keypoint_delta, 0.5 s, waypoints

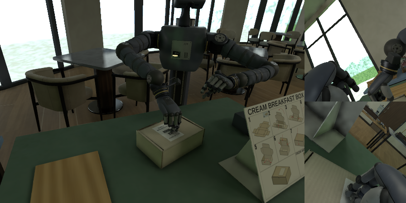R 102 434 641, 8 99 -12, 49 -15 -86, 0, tips 15 47 119, 26 51 126, 4 47 124, -10 42 60, -21 40 54. L 230 310 727, -71 57 -40, 40 81 43, 8, tips 15 -30 124, 16 -64 126, 6 -43 74, -10 -40 66, -21 -39 60. Base. Camera 1311, 1 44 90, 100 -3 0

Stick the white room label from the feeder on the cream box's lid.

R516501479498501504502500496t496488503i500501501m500505503r500498506l500499505 L500500499498497498502505502t500500500i500501500m500500500r500500500l499500500 B500500500
